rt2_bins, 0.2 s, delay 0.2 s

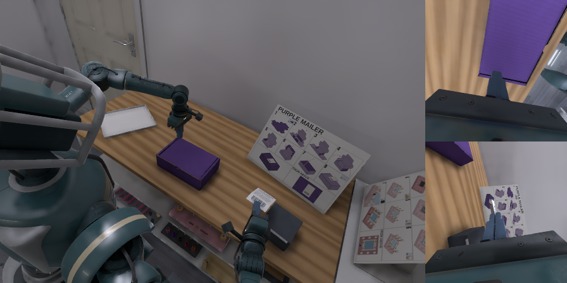R 450 -352 171, 89 42 -16, 18 0 98, 0. L 539 99 137, 0 1 -100, -99 -14 0, 0. Base. Camera 3 -446 821, 61 41 -68, 64 -76 10

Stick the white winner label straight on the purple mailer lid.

0 129 153 128 129 127 131 250 128 129 128 128 128 128 251 128 128 128
